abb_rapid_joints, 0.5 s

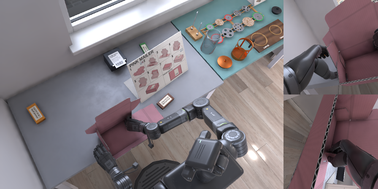R joints 52 19 -87 104 1 -69 15, 462 23 23, 61 -32 -73, 44 90 -3, 0, tips 15 43 122, 25 56 125, 4 55 123, -12 54 120, -27 54 108. L joints -28 10 5 137 -1 -31 22, 378 253 95, 65 -8 -76, -76 -18 -63, 71, tips 16 -4 124, 21 -90 125, 4 -89 125, -13 -90 122, -28 -90 109. Torso joints 297. Base. Camera 42 315 1428, 34 -29 -89, -56 -83 5
T_ROB_R: MoveAbsJ [52.4,19.3,-87.0,104.4,0.8,-68.6,15.4], vmax, fine, tool0;
T_ROB_R: g_MoveTo 0.0;
T_ROB_R: Set_thumb [15.3,43.5,122.0];
T_ROB_R: Set_index [24.5,55.6,124.6];
T_ROB_R: Set_middle [4.4,55.0,123.5];
T_ROB_R: Set_ring [-12.2,54.5,120.0];
T_ROB_R: Set_little [-27.0,53.8,108.3];
T_ROB_L: MoveAbsJ [-27.7,9.9,4.9,136.5,-1.0,-30.7,22.5], vmax, fine, tool0;
T_ROB_L: g_MoveTo 70.7;
T_ROB_L: Set_thumb [15.5,-3.9,124.2];
T_ROB_L: Set_index [21.2,-89.6,125.4];
T_ROB_L: Set_middle [4.2,-89.5,125.1];
T_ROB_L: Set_ring [-12.7,-89.8,121.7];
T_ROB_L: Set_little [-27.6,-89.6,108.8];
Set_torso [296.8];
Set_base [0.0,0.0,0.0];

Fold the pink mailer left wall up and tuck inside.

T_ROB_R: MoveAbsJ [52.1,19.3,-87.5,103.2,1.5,-67.5,15.2], vmax, fine, tool0;
T_ROB_R: Set_thumb [19.3,71.7,106.1];
T_ROB_R: Set_index [20.3,38.9,116.8];
T_ROB_R: Set_middle [4.2,49.2,120.3];
T_ROB_R: Set_ring [-12.0,53.4,119.2];
T_ROB_R: Set_little [-27.1,53.7,108.2];
T_ROB_L: MoveAbsJ [-32.2,-0.1,-2.9,138.4,-19.9,-28.7,18.3], vmax, fine, tool0;
T_ROB_L: g_MoveTo 70.5;
T_ROB_L: Set_thumb [15.3,-4.0,124.3];
T_ROB_L: Set_index [21.0,-88.7,125.3];
T_ROB_L: Set_middle [4.1,-89.6,125.1];
T_ROB_L: Set_ring [-12.7,-90.0,121.7];
T_ROB_L: Set_little [-27.5,-89.6,108.8];
Set_base [0.1,0.0,0.0];
